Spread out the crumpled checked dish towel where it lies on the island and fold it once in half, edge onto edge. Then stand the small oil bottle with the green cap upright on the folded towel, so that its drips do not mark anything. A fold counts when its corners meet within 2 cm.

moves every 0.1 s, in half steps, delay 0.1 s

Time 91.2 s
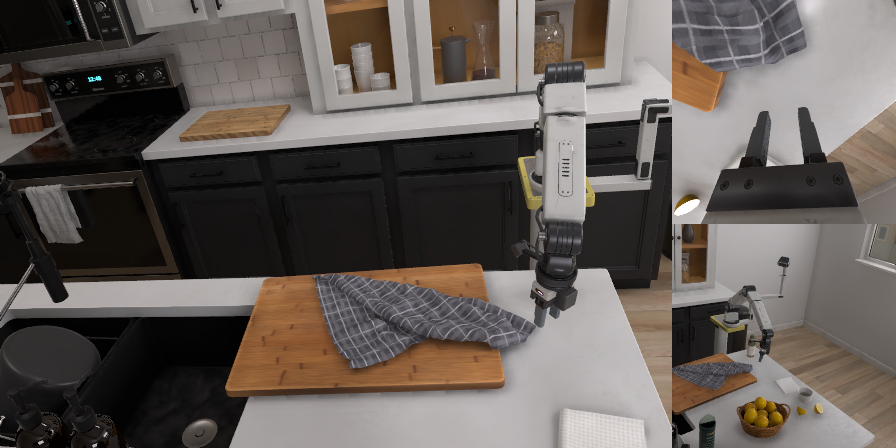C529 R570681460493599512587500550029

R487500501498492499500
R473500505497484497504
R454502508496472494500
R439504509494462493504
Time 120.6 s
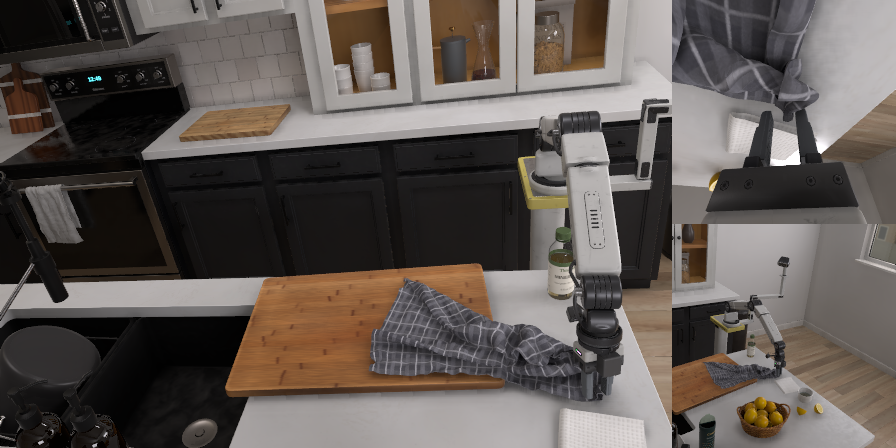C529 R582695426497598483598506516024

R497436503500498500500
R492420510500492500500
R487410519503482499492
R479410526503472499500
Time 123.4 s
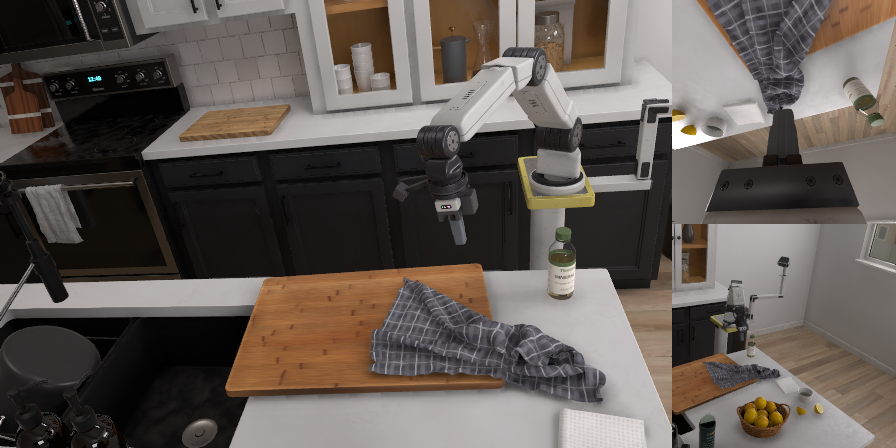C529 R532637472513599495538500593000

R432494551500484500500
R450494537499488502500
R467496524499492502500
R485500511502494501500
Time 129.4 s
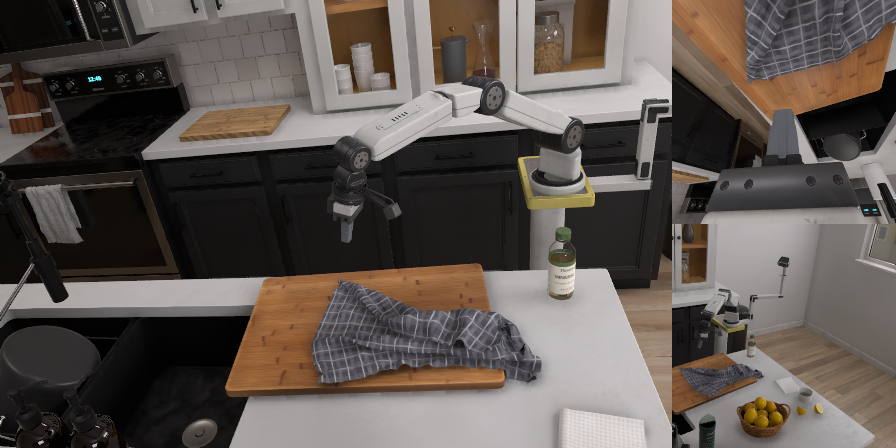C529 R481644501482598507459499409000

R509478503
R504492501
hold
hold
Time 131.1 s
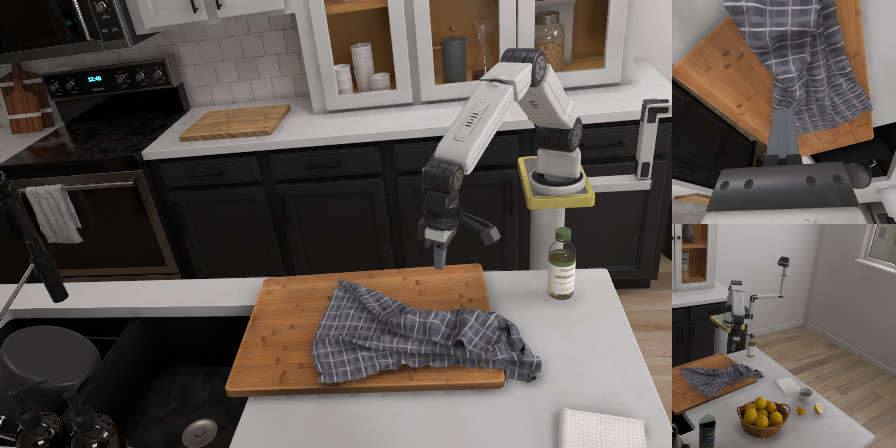C529 R528656475491600505451500413000

R535512481499502497500
R519506490
hold
hold
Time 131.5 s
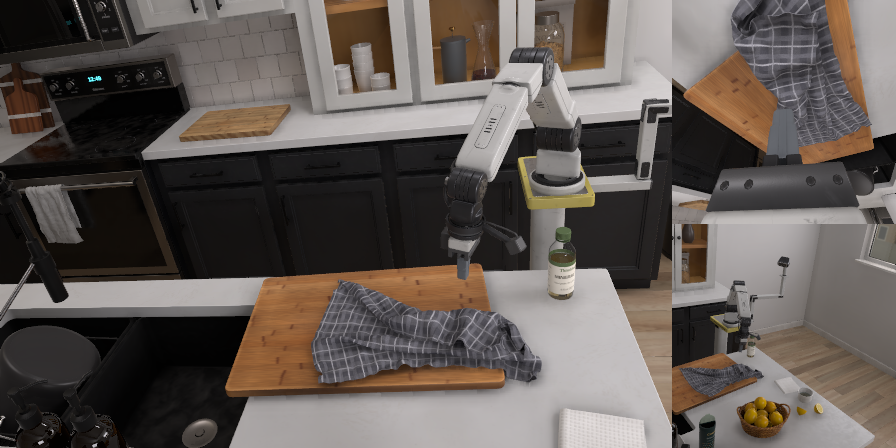C529 R535658472493600504450500414000

hold
hold
R500510489
R500520477
R503530465
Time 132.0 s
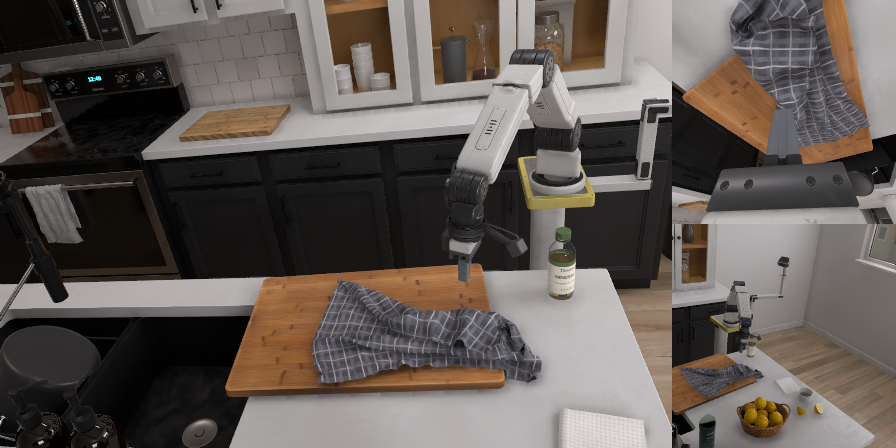C529 R535660470493600504450500414000

R503534458
R503532463
R502522473
R500512487
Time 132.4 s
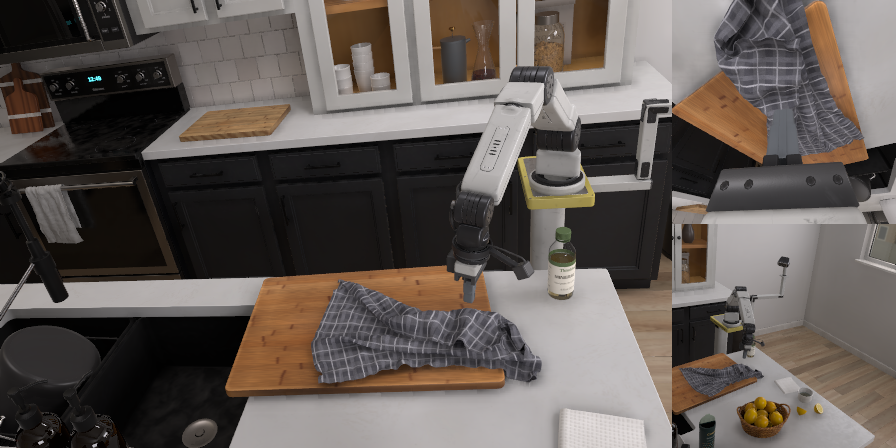C529 R535666462493600504450500414000

hold
R500500500
hold
R500498500500498500510
R501500498500492500506
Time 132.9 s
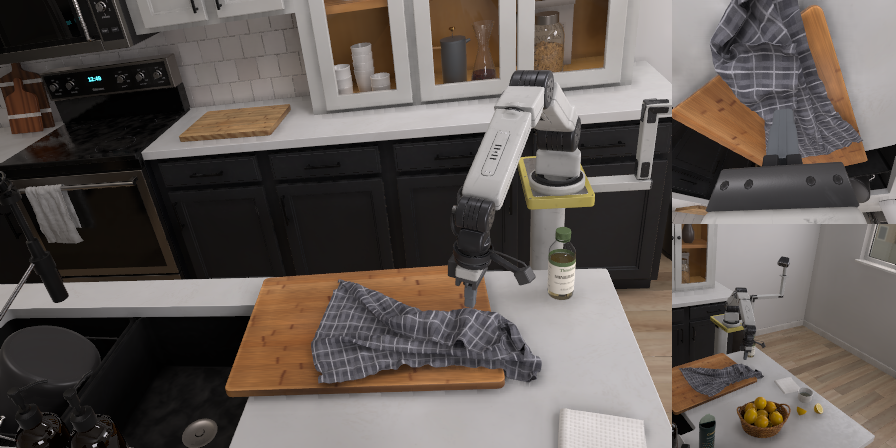C529 R535667462493600504450500414000

R502504494500482500505
R503506493500470500500
R503508491499458502509
R506510489499446502500
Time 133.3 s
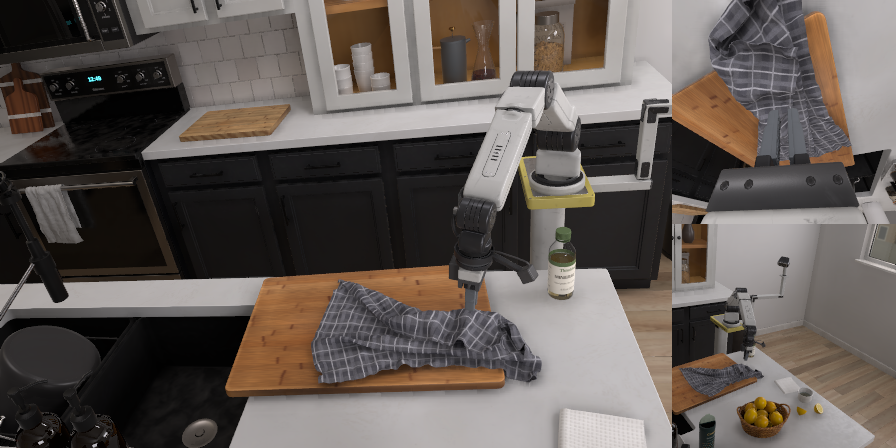C529 R535668461492600503461500408008

R507510486499440502507
R507512486500438500500
R507514486500436500507
R507512486501436503500
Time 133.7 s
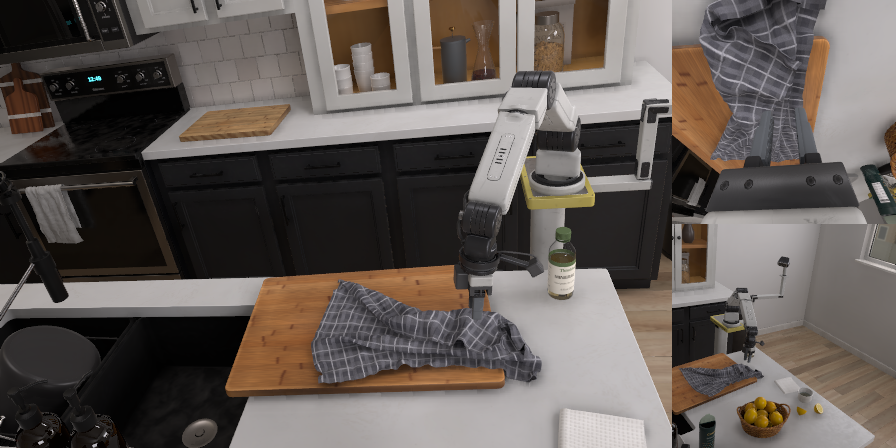C529 R537670458491600499503499400023

R506510485499438502506
R504510489500444500500
R503508491500454500500
R505506491499466502500
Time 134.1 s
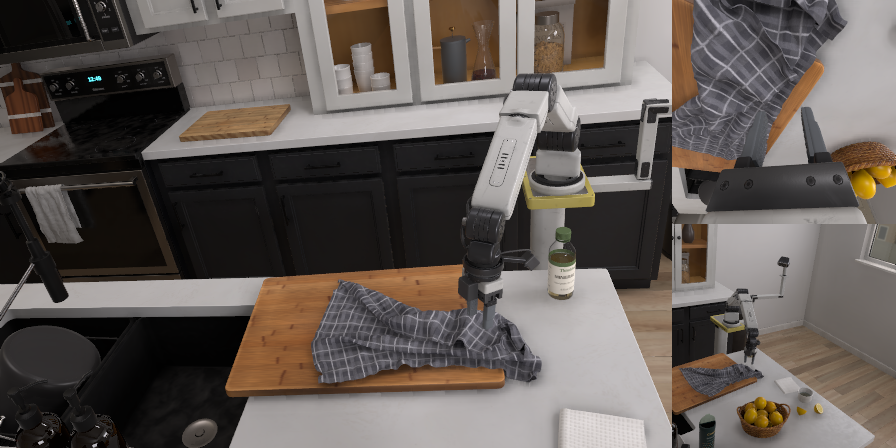C529 R538672455491600495546500411036

R504504495499478502500
R501502498500490500500
hold
R500500500
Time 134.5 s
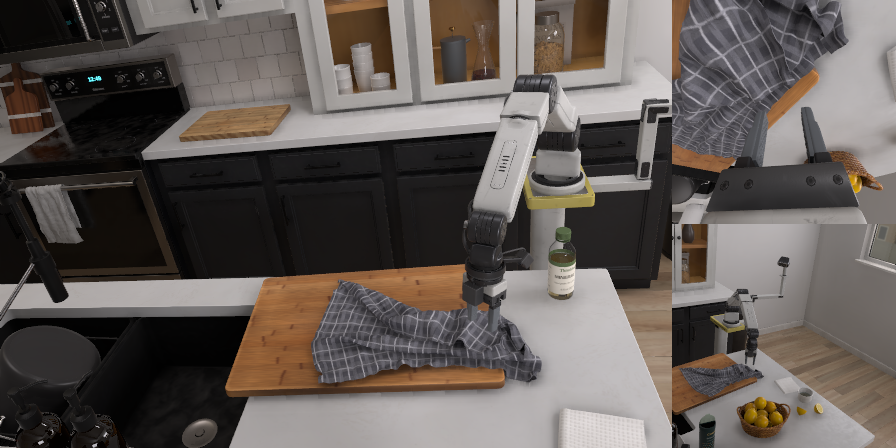C529 R539673454492599493561500421036

R500500500500500500500
R499500502
R492504505
R482510513
R471518521
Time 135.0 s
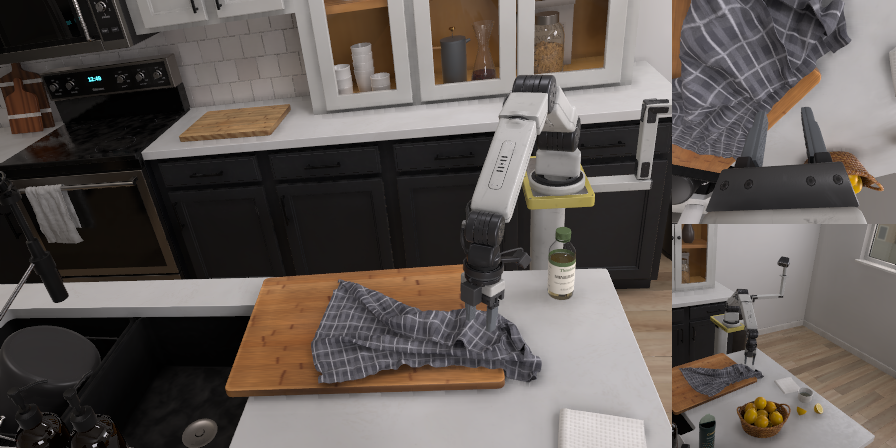C529 R537674455492599493561500421036

R465522525
R471518521
R479512516
R490508509
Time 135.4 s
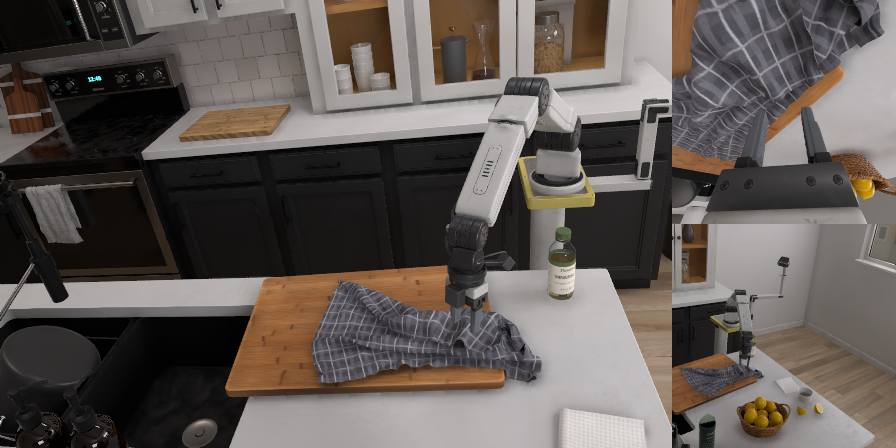C529 R531678459492599493561500421036

R497504503
R500500500
hold
R500502500
R495514502
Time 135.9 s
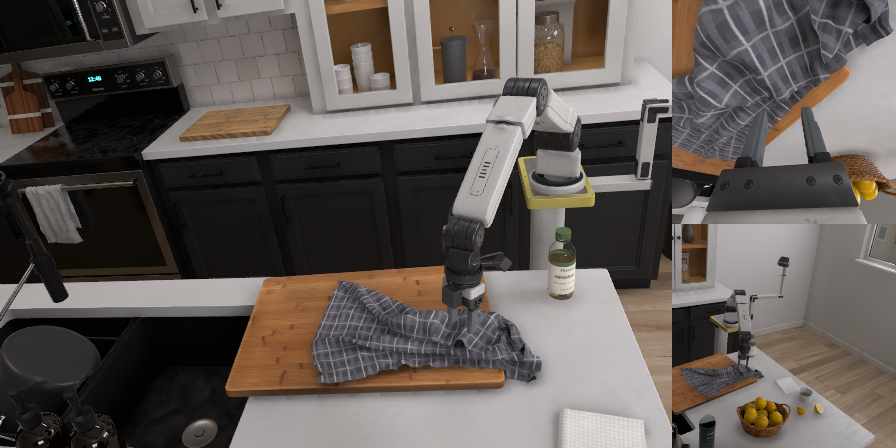C529 R531678460492599493561500421036

R491530507
R490540509
R493544506
R497540503
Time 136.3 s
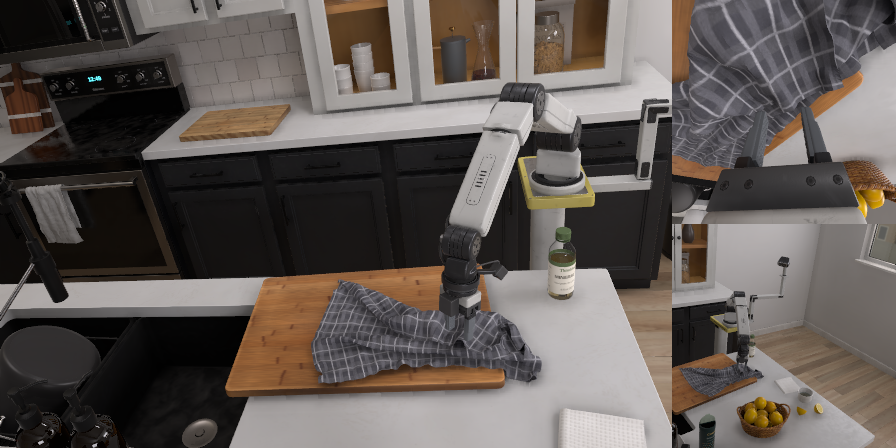C529 R529686461492599494561500421036

R498532499500500500487
R500520500500498500500
R500506500500496500484
R500500500500498500500
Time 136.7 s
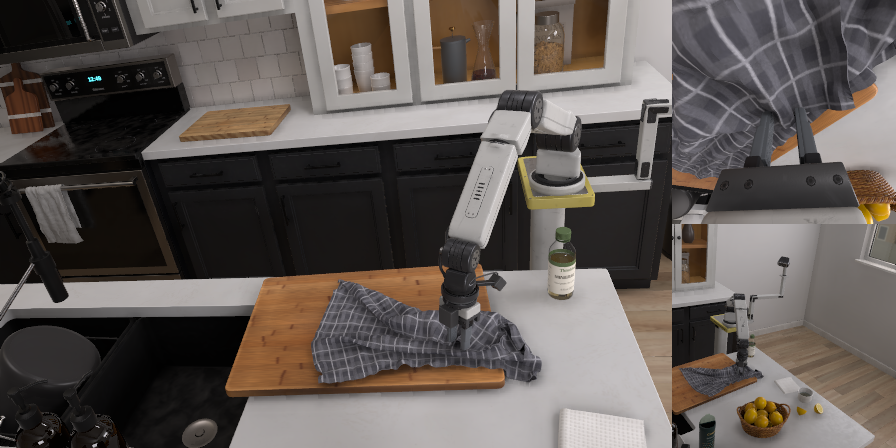C529 R529691461492599493562500422013

R500498500500502500494
R501500498500500500494
R501500498500498500500
R500500500500500500500
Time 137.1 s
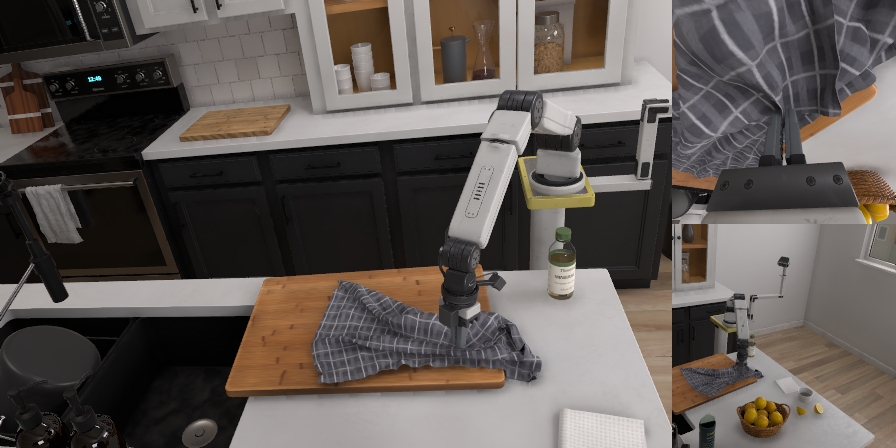C529 R529691461492599493563500422003

R500500500500502500500
hold
R500500500500498500500
hold
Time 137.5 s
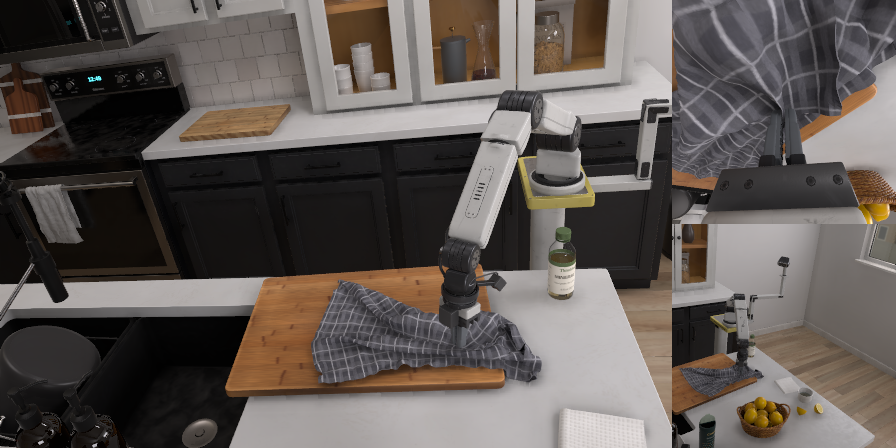C529 R529691461492599494562500422003

R500498500500502500500
R503486503500504500500
R506470507
R509454510
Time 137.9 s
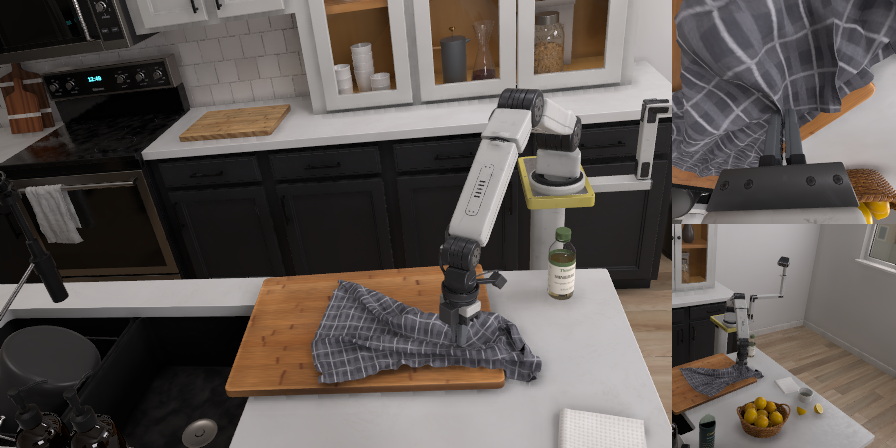C529 R529689462492599494561500421003

R510446512
R508452512
R505466508
R503482503
